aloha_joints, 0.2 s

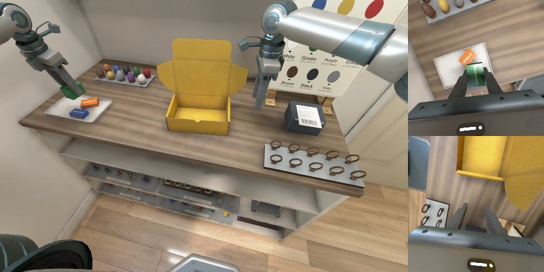R joints 97 15 -92 74 96 -92 -39, 698 -48 125, 0 0 -100, 99 14 0, 53. L joints 101 74 -95 77 92 -86 -7, 603 653 122, 17 -2 -98, -17 -98 -1, 43. Torso joints 585. Base. Head 13 48. Camera 132 21 528, 65 15 -75, 22 -97 0
[1.758, 1.292, -1.658, 1.349, 1.609, -1.494, -0.119, 0.34, 1.694, 0.267, -1.601, 1.286, 1.683, -1.597, -0.688, 0.42, 0.585, 0.000, 0.000, 0.000, 0.227, 0.839]

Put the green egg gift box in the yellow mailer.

[1.792, 1.271, -1.700, 1.528, 1.609, -1.477, 0.116, 0.32, 1.696, 0.267, -1.600, 1.286, 1.685, -1.599, -0.688, 0.42, 0.583, 0.000, 0.000, 0.000, 0.226, 0.839]
